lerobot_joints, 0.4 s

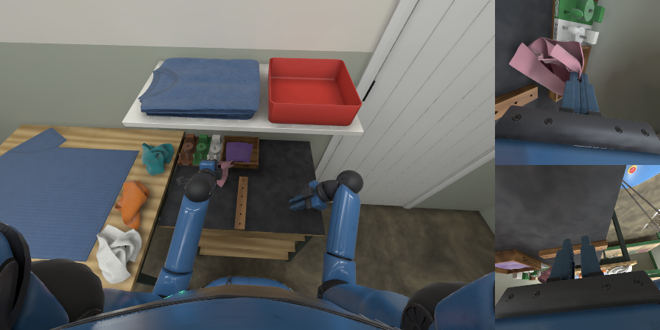R joints 12 2 110 41 -115 -85, 430 -157 89, 0 60 -80, -100 0 0, 15. L joints -11 -7 123 -10 -62 -79, 554 159 158, 82 0 -57, 57 0 82, 4. Torso joints 619. Head 3 54. Camera 103 4 794, 58 3 -81, 5 -100 0
{"right_j1.pos": 12.3, "right_j2.pos": 2.0, "right_j3.pos": 110.3, "right_j4.pos": 40.6, "right_j5.pos": -114.9, "right_j6.pos": -85.4, "right_grip.pos": 16, "left_j1.pos": -11.1, "left_j2.pos": -6.8, "left_j3.pos": 122.9, "left_j4.pos": -10.5, "left_j5.pos": -61.6, "left_j6.pos": -78.6, "left_grip.pos": 4, "t1.pos": 618.6, "pan.pos": 2.9, "tilt.pos": 54.4}

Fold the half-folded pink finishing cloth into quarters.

{"right_j1.pos": 12.3, "right_j2.pos": 2.0, "right_j3.pos": 110.3, "right_j4.pos": 40.6, "right_j5.pos": -114.9, "right_j6.pos": -85.4, "right_grip.pos": 16, "left_j1.pos": -11.6, "left_j2.pos": -5.4, "left_j3.pos": 121.8, "left_j4.pos": -11.8, "left_j5.pos": -58.4, "left_j6.pos": -77.8, "left_grip.pos": 0, "t1.pos": 618.6, "pan.pos": 3.1, "tilt.pos": 54.4}
